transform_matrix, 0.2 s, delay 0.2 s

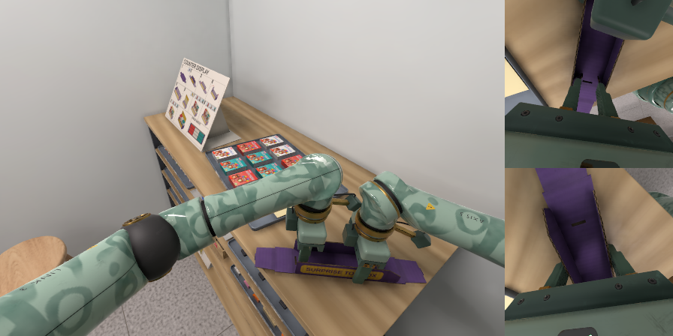R 496 -187 15, 0 0 -100, -100 3 0, 64. L 492 -63 53, 0 0 -100, -100 -3 0, 28. Base. Head 7 36. Camera 162 11 514, 80 10 -59, 12 -99 0
right matrix: -0.032 -0.999 0.003 0.496 -0.999 0.032 0.002 -0.187 -0.002 -0.003 -1.000 0.015; gripper: 0.064
left matrix: 0.032 -0.999 0.001 0.492 -0.999 -0.032 -0.003 -0.063 0.003 -0.001 -1.000 0.053; gripper: 0.028
base: 0.000 0.000 0.000
head: 0.121 0.637

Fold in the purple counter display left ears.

right matrix: -0.034 -0.999 0.003 0.496 -0.999 0.034 0.005 -0.187 -0.005 -0.003 -1.000 0.013; gripper: 0.055
left matrix: 0.032 -0.999 0.002 0.491 -0.999 -0.032 -0.004 -0.011 0.004 -0.002 -1.000 0.063; gripper: 0.063
